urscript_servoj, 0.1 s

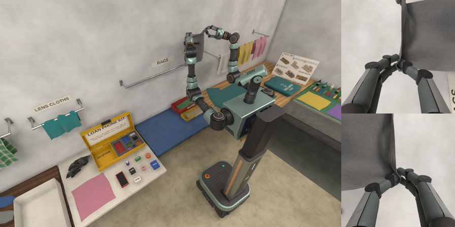R joints 86 0 84 32 -75 -9, 684 -121 1585, 86 50 11, -12 -1 99, 0, tips 0 -5 147, 12 6 147, -12 6 148. L joints 86 -8 87 23 -77 -8, 667 71 1585, 86 -50 10, 12 1 -99, 0, tips 0 7 147, 12 -6 148, -12 -4 148. Torso joints 700. Base. Camera -455 885 2072, 63 -36 -69, -51 -86 -3
servoj([1.4985, 0.0043, 1.4619, 0.5550, -1.3011, -0.1520]) # right
rq_move(255) # right
set_thumb([0.000, -0.005, 0.147]) # right
set_index([0.012, 0.006, 0.147]) # right
set_middle([-0.012, 0.006, 0.148]) # right
servoj([1.4934, -0.1372, 1.5154, 0.3959, -1.3511, -0.1329]) # left
rq_move(255) # left
set_thumb([0.000, 0.007, 0.147]) # left
set_index([0.012, -0.006, 0.148]) # left
set_middle([-0.012, -0.004, 0.148]) # left
set_torso([0.700])
set_base([0.000, 0.000, 0.0000])

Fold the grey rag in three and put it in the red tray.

servoj([1.4989, 0.0022, 1.4621, 0.5530, -1.3018, -0.1521]) # right
set_thumb([0.000, 0.009, 0.139]) # right
set_index([0.012, -0.006, 0.142]) # right
set_middle([-0.012, -0.006, 0.142]) # right
servoj([1.4933, -0.1350, 1.5170, 0.3979, -1.3519, -0.1319]) # left
rq_move(254) # left
set_thumb([0.000, -0.007, 0.140]) # left
set_index([0.012, 0.006, 0.143]) # left
set_middle([-0.012, 0.009, 0.143]) # left
set_base([0.000, 0.000, -0.0003])
